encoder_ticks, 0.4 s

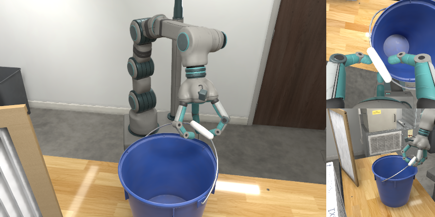R joints -25 0 2 84 -8 72 151, 574 147 316, 39 5 -92, -53 -81 -26, 46, tips 0 -33 161, 28 16 161, -28 16 161. Camera 1171 -48 810, -84 11 -54, 13 99 0
1761,2045,2065,3008,1962,2872,3771,46,0,-33,161,28,16,161,-28,16,161

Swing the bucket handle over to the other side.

1719,1999,2115,3114,1925,2772,3835,46,0,-33,161,28,16,160,-28,16,160
